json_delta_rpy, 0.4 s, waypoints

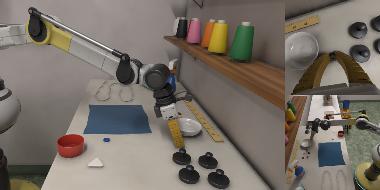R 389 -807 7, 24 -29 -93, -77 -64 0, 18. Camera -278 -1160 437, 74 59 -33, 64 -76 6

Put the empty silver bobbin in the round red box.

{"arm": {"position": {"x": -3.5, "y": 2.3, "z": 27.4}, "rotation": {"roll": 0.0, "pitch": -0.1, "yaw": -0.1}, "grip": 0.11}}
